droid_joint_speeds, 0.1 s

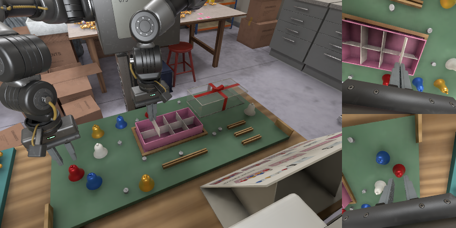R joints 108 40 -120 91 -72 13 -47, 559 -356 104, 0 0 -100, 12 -99 0, 24. L joints 111 -16 -121 82 -55 25 13, 483 -84 101, 0 0 -100, 3 -100 0, 1. Torso joints 688. Base. Camera 963 -211 540, -70 29 -66, 38 93 0

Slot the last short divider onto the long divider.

[0.00, 0.00, 0.00, 0.00, 0.00, 0.00, 0.00, 0.78, -0.07, -0.02, -0.04, -0.04, 0.02, -0.05, -0.01, 1.00, 0.000, 0.000, 0.000, 0.00]
